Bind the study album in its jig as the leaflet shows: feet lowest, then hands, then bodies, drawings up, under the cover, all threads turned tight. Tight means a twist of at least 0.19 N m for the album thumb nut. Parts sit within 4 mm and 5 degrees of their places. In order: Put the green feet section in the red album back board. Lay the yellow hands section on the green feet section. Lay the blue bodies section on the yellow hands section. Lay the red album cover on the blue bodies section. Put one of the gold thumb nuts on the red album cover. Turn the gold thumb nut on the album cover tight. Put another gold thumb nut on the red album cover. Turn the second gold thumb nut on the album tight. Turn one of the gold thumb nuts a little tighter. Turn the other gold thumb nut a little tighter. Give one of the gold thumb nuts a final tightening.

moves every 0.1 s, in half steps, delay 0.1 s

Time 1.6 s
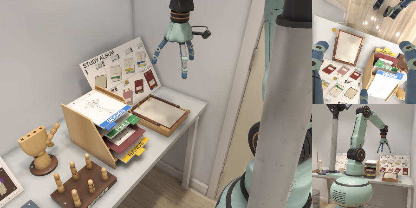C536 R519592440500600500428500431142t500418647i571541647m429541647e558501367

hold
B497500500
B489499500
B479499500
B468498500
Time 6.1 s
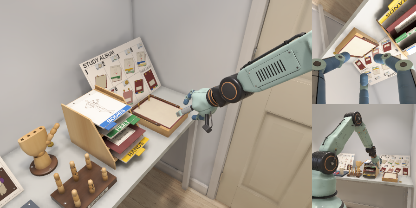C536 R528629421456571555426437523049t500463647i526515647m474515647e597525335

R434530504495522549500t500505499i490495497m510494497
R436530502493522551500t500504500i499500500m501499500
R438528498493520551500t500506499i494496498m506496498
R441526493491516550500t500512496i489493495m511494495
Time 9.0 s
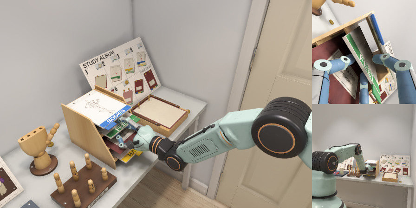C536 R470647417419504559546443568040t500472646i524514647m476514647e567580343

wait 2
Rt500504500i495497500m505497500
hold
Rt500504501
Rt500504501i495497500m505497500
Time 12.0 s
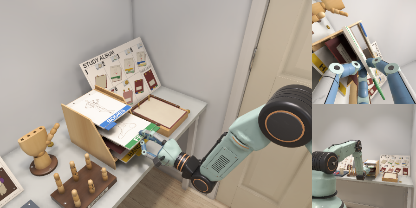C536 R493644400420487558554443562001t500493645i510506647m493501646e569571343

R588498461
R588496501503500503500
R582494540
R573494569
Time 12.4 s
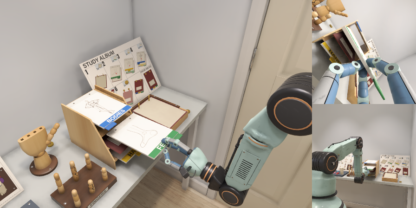C536 R512644393420486558554443562001t500493645i510507647m493501646e574566346

R566494586
R564494590
R563494591500498500500
R557494591
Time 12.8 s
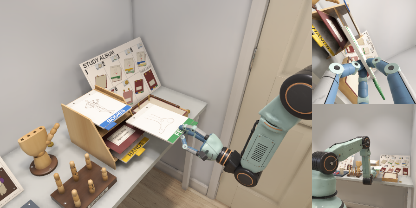C536 R527642410420485558555443562001t500493645i510506647m493501646e586566358

R540492595499500498500
R514492602497502497500
R489494604497502497500
R471494601497500497500
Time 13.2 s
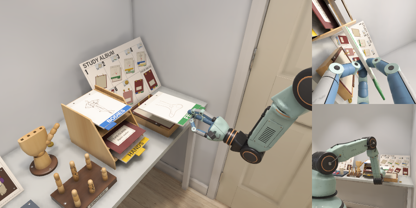C536 R535641431419487557553443563001t500493645i510506647m493501646e597568365

R464494599497500497500
R462494596496502495500
R469502577
R481516548499502498500
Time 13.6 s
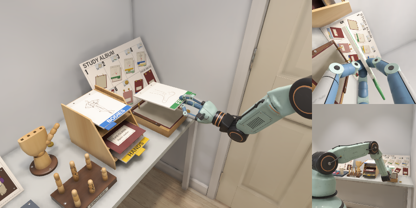C536 R529640453419490557552443564001t500493645i510507647m493501646e599577368

R490518522
R494510508
hold
hold
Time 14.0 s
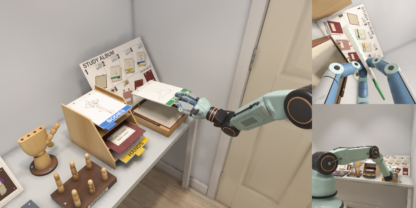C536 R526643460419491558551443564001t500493645i510507647m493501646e599585369

hold
hold
R502514499
R504532499501498504500
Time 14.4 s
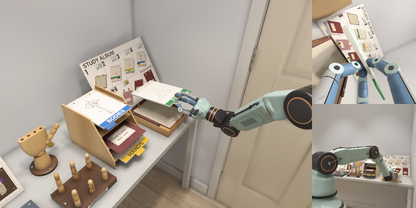C536 R526644460419492558552443564001t500493645i510507647m493501646e599585369

R506546500
R506550500501498504500
R503542500
R501530502
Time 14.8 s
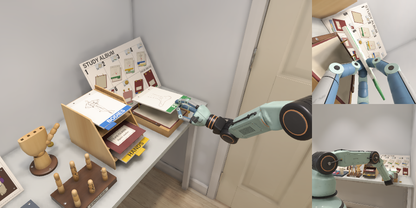C536 R527654460418489557552444565001t500493645i510507647m493501646e600595369

R500516500
hold
hold
R500504500
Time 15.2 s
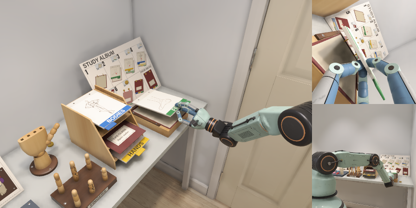C536 R527657460418489557552444565001t500493645i510507647m493501646e600600369

R500510500503500500500
R500514500
R503516500500500500500
R502518499499500498500
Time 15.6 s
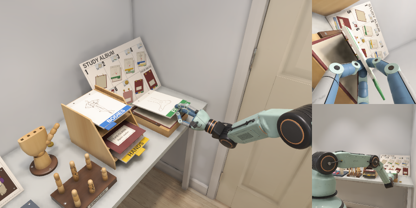C536 R527659460418489556552443564001t500493645i510507647m493501646e600602369

R500516500497500497500
R498520501496500495500
R498520501495500494500
R500512500
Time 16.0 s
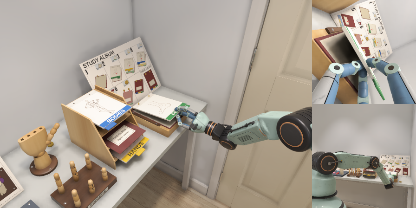C536 R527663460418493557550444566001t500493645i510507647m493501646e600604369

hold
hold
R500498500498500501500t500510494i483489489m515493490
R500496500496500501500t500501500i499500500m501500500
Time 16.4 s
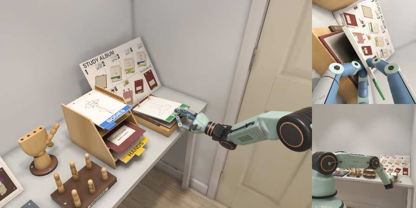C536 R527664460418495557549444566001t500493645i510507647m493501646e600604369

R500494500495500504500t500498500i502501500m498501500
R500494500495500504500t500496500i503502500m496502500
R500494500495500504500t500489500i507504498m490506499
R502494499495500504500t500479501i515508498m485510500
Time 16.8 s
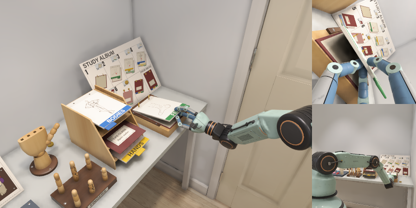C536 R527663460418495557551447568008t500490645i513508648m491503646e600603369

R509496492t500477501i512506499m486510501
R519498486t500481500i507504500
R524504485t500494500m495505500
R524508485t500504501m498504500
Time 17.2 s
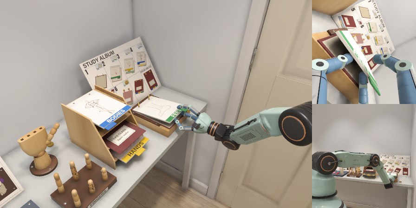C536 R530663458418495557551449569044t500466646i525514647m476512647e601600369

R523510483t500507501i500499500
R526510481
R532508473m501502500
R534504463m502501500
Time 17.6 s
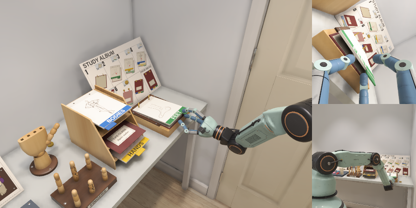C536 R535665454418495557551449569042t500472647i525514647m474515647e602597370

R508502445500500497500
R477506427500498494500m501498500
R452506417500498494500m501498500
R443508415500500494500
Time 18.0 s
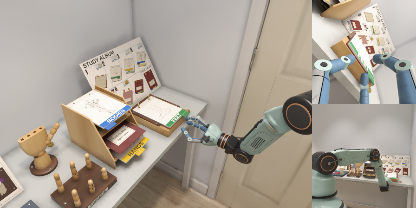C536 R535666441418497557550448569041t500472647i525514647m475515647e600590370

R438510416502500493500
R438508416502498493500
R438508416500498494500
R438506419500500494500
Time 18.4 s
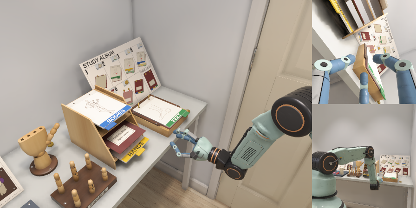C536 R522668422418501557547445569040t500472647i525514647m476514647e588585363

R435508421502500496500
R430506425502498496500
R424504439
R424502455499500498500
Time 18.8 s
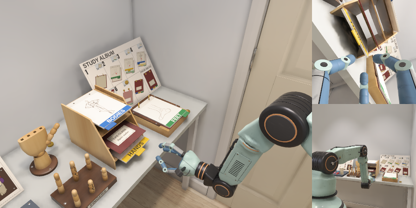C536 R507669406417503556545443569040t500472647i525514647m476514647e576583353

R436502468
R452500481
R477500491
hold
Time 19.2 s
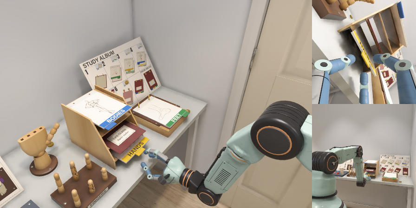C536 R494669400417504556545443569040t500472647i525514647m476514647e569585346

R500500500
hold
R497500503
R485502516
R471504528
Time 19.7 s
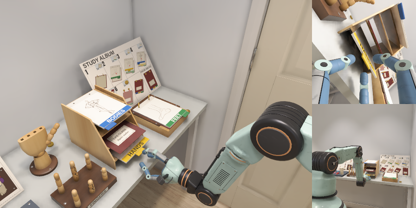C536 R493669400417504556544443569040t500472647i525514647m476514647e568585345

R464502531
R462500530
R466498524
R470500520
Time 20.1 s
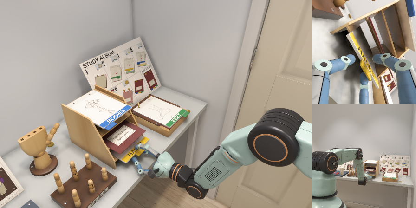C536 R485670407417503556545443569040t500472647i525514647m476514647e568589346

R484500512
hold
R500498500
hold
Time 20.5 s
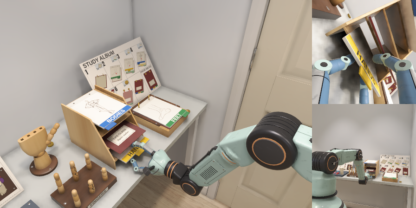C536 R483670409417504556544443569040t500472647i525514647m476514647e568592345

Rt500505500i495498500m505497500
hold
Rt500505500
Rt500505500i495498500m505497500
Rt500505500i496497500m505497500
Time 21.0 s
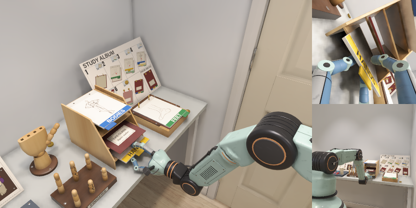C536 R482670409417504556544443569031t500477647i521512647m480512647e568592345

Rt500505500i496497500m505497500
Rt500505500i496497500m506497499
Rt500505500i495498500m506498499
Rt500505500i495498500m506498499
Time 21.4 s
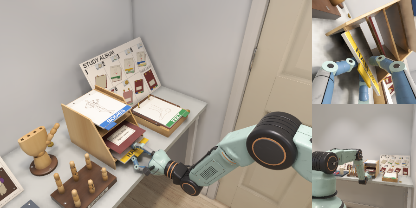C536 R482670409417504556544443569020t500483647i516509647m484508647e568592345

Rt500505500i495497500m505498500
Rt500505500i495497500m505498500
Rt500505500i495497500m505498500
Rt500500499i499500499m506498499
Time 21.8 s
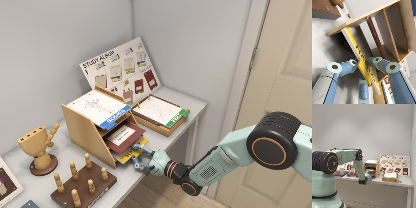C536 R482670409417504556544443569010t500488647i512507647m488506647e568592345

Rm507497499
Rt500502499i497498498m505498499
Rt500511495i485491492m513494492
Rt500520490i474485483m523489482
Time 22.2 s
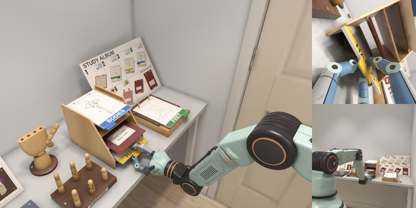C536 R482670409417504556544443569007t500489646i512507647m491503648e568592345

Rt500524485i468482475m530485474
R502500499503500500500i469482475m528487477
R507496496507502508500t500516491i475484482m522490484
R515494490509502513500t500514492i477485484m520491486
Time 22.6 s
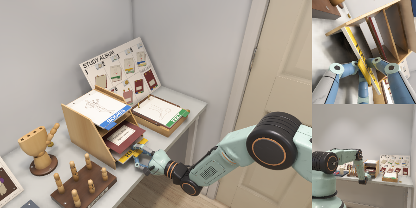C536 R483670409417503556544442568001t500493645i510507647m494501646e568592345

R533492477512500516500
R551492464513500518500
R570494453508500512500t500517489i474484480m523489482
R584496441505500506500t500520487i471482477m525488479
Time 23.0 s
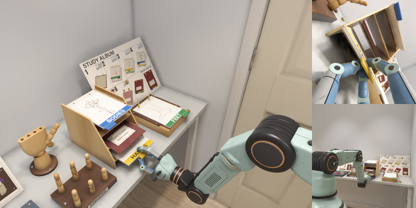C536 R490668404418490557551443564002t500493645i510507647m493501646e568594346

R591496437t500522486i469481474m528487477
R591498437503500503500t500521486
R590498439502500506500
R590494449
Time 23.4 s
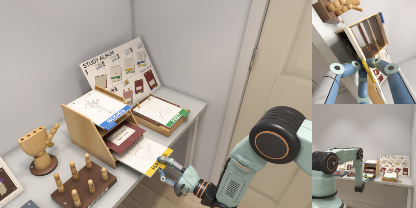C536 R509667391419487557553443563001t500493645i510507647m493501646e570589347

R588478485
R579462527
R569454559
R562448576
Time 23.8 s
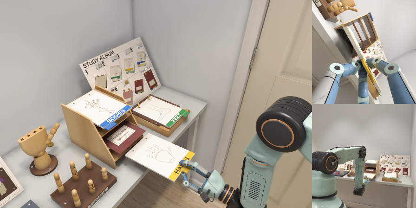C536 R528663387419486557554443562001t500493645i510507647m493501646e576584353

R558446582502500499500
R556448581
R555448582
R548450583
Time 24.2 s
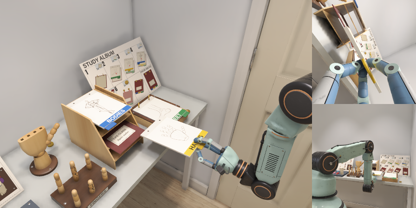C536 R541651404419486557553443562001t500493645i510507647m493501646e591573363

R526456591500502500500
R501466599
R473478600499502498500
R452490594497502497500
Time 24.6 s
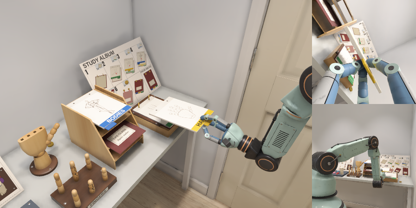C536 R547642424419486557553442562001t500493645i510507647m493501646e602566367

R442494592497504497500
R441496593497504497500
R442496589497502497500
R447500583496502498500
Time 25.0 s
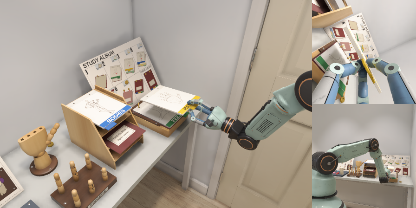C536 R535641445419489558553442562001t500493645i510507647m493501645e600572367

R460512558496502498500
R476522531499502498500
R489516512
hold
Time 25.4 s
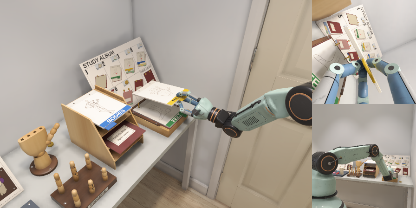C536 R527643459420491559552442563001t500493645i510507647m493501645e599582369

hold
hold
hold
hold
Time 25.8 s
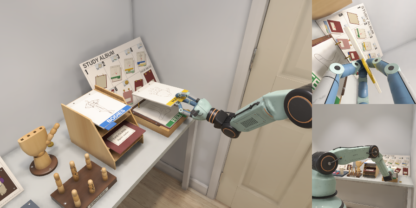C536 R526644459420492559552442563001t500493645i510507647m493501645e598583368

R498516501501500502500
R498534504503498503500
R498546504503498503500
R500548503504498502500
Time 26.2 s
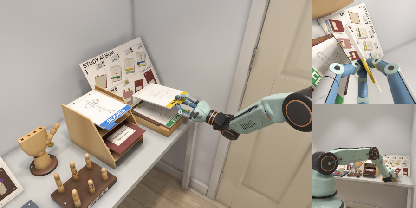C536 R526647460419491559552442563001t500493645i510507647m493501645e598588369

R500542500
R502530499501500502500
R502516499
hold
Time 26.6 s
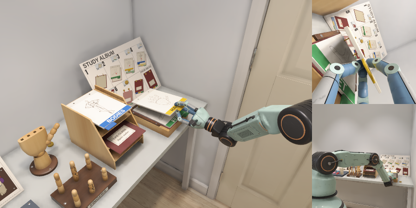C536 R526656460419489558552442562001t500493645i510507647m493501645e599599369

hold
R500504500501500502500
R500510500
R500514500501502502500
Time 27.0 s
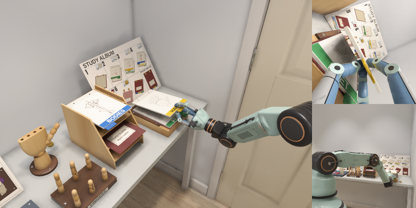C536 R526657460419489558552442562001t500493645i510507647m493501645e599600369

R500514500
R500514500500500500500
R500514500499500496500
R500514500498500494500
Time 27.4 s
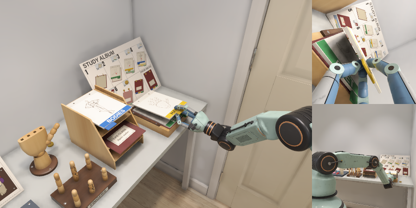C536 R526660460419488558553442562001t500493645i510507647m493501645e599604368

R500512500495500494500
R500508500496500495500
Rm527487477
hold
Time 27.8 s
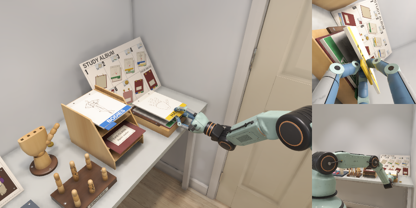C536 R526663460419493558550441563000t500493645i509507647m494501645e599603369

hold
R500486500500500503500
R502474499502500506500
R502472499505500506500
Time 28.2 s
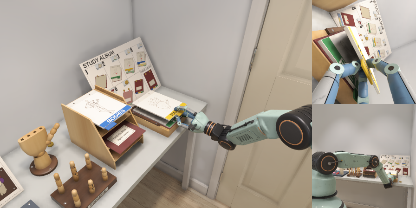C536 R526661460419492558551441563001t500493645i509507647m493501645e599602369

R502476499505500506500
R502486499i470480474
hold
R500498500501500502500
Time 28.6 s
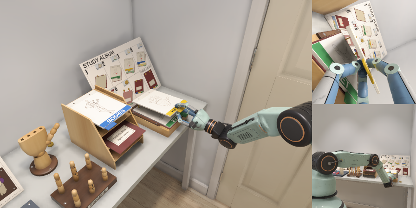C536 R527657460419488558553441562001t500493645i509507647m493500645e599600369

hold
R500500500
R500502500503498497500
R501506502505498493500
